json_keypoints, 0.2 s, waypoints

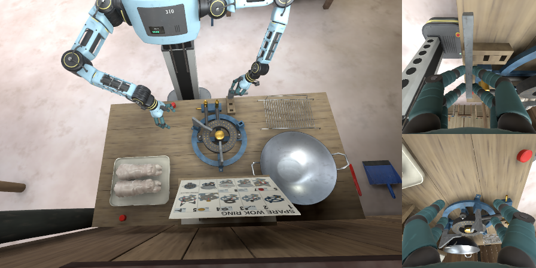R 448 -39 931, 9 33 -94, -97 26 0, 84, tips 18 -50 131, 19 50 131, -19 50 131, -19 -49 131. L 247 345 850, 0 -49 -87, 100 0 0, 5, tips 18 10 130, 19 -11 131, -19 -10 130, -19 11 130. Base. Camera 887 175 1831, -35 -4 -93, 3 100 -5
{"right": {"points": [437.5, -78.2, 1044.0, 498.2, -52.1, 931.3, 398.0, -25.4, 931.2], "thumb": [18.5, -49.8, 131.2], "index": [18.6, 50.1, 131.1], "middle": [-18.6, 49.9, 131.2], "ring": [-18.6, -49.3, 131.4]}, "left": {"points": [247.3, 403.8, 954.5, 259.7, 345.1, 849.8, 234.9, 345.1, 849.8], "thumb": [18.5, 10.2, 129.9], "index": [18.6, -10.8, 130.7], "middle": [-18.6, -10.1, 130.1], "ring": [-18.6, 11.0, 129.9]}, "base": [0.0, 0.0, 0.000]}

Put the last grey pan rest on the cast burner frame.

{"right": {"points": [437.1, -78.4, 1044.3, 498.1, -52.3, 931.5, 397.4, -25.4, 931.4], "thumb": [18.4, -50.0, 131.2], "index": [18.6, 50.4, 131.1], "middle": [-18.6, 50.3, 131.2], "ring": [-18.6, -49.6, 131.4]}, "left": {"points": [247.1, 403.8, 956.3, 257.1, 345.1, 851.6, 237.1, 345.1, 851.6], "thumb": [18.5, -27.3, 98.9], "index": [18.6, 37.7, 77.0], "middle": [-18.6, 38.2, 77.5], "ring": [-18.6, -36.6, 77.9]}, "base": [0.1, 0.1, 0.000]}
